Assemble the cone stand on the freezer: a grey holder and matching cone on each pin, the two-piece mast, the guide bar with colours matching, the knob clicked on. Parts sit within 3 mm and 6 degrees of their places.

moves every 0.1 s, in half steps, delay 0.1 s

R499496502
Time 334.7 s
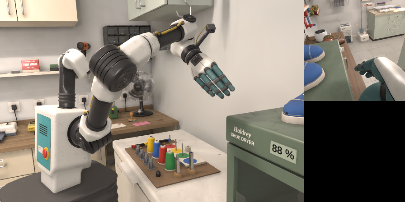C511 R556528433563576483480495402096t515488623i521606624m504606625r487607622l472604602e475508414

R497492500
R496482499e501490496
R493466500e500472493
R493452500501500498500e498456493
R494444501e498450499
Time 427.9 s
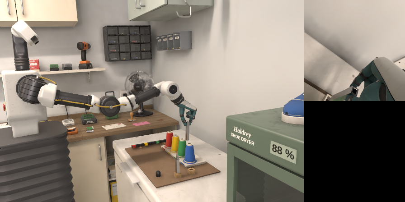C511 R545595571500600500593500537003t515534624i516559626m507545563r490543556l478542551e446559543

hold
R496500500
hold
hold
R496496500
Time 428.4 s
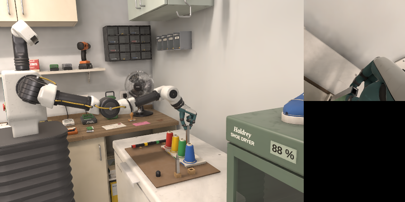C511 R545599572500600500593500537003t515534624i516559626m507545563r490543556l478542551e446561543

R497500501500502500500
R497506501
R498506504500502500500
R496506503
R496506500
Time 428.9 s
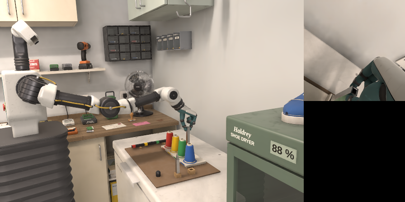C511 R545601572500600500593500536003t515534624i516559626m507545563r490543556l478542551e446561543

R494508499
R496506500501500498500
R496502500
hold
hold
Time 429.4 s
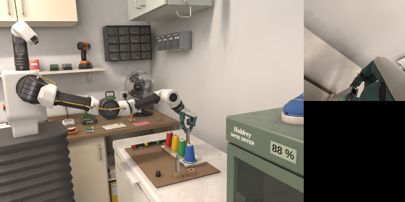C511 R545603572500600500593499536003t515534624i516559626m507545563r490543556l478542551e445562543

hold
hold
Rt502513496
R495496497
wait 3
R496508500499500497500
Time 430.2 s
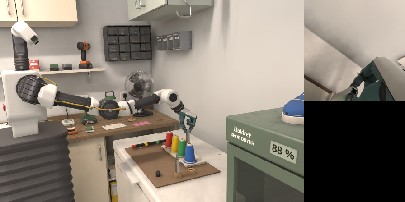C511 R545604571500600500593500536003t515534624i516559625m507545563r490543556l478542551e445563543

R493520501
R493528501501498498500
R496520500
R496512498
hold
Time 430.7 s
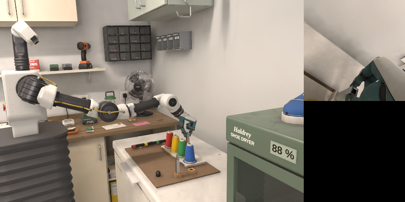C511 R545610571502600501593498537003t515534624i516559625m507545563r490543556l478542551e444566542

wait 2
R496498500t501507498i501493498
Rt501500500i500499500
Rt500498500i500502500
Rt500496500i500504500
Rt500493500i500508500m500500502r500499502l500499501
Ri499507500m500500504r500497503l501497503
Rt499497500i499504500m500499504r500499505l500499504
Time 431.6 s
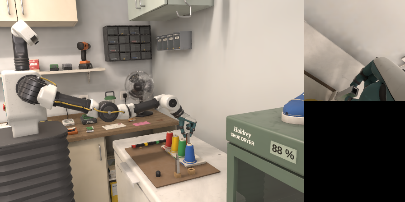C511 R545610571502600501593498537010t515529624i516563626m507545563r490543556l478542551e444566542

Rm500499507r500499503l500499503
Rt500501500r500501505l500499506
Rm499501504r500499505
Rm499500502r500499505
Rm500500502
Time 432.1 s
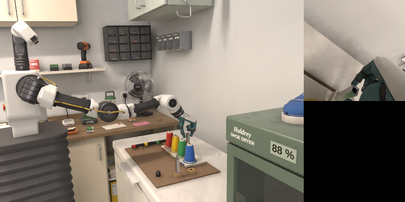C511 R545610571502600501593498537014t515527624i515567626m507544571r490541563l478539558e444566542

Rm500500502
Rm500500502
hold
hold
R496476500t500497500i500502500
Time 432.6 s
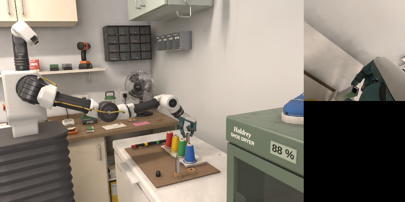C511 R545610571502600501593498537014t515527624i515567626m506543574r490540566l478539559e444566542

R494456495t500496500i500503500
R487452467
R475466435
R468482412
R465492404499498502500
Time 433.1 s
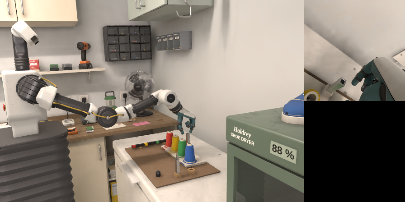C511 R542602563502600501593498537019t515523624i515570626m506544574r490540566l478539559e443571537

R466498402
R465498404
R465498404
R465498404
R466498402499500502500
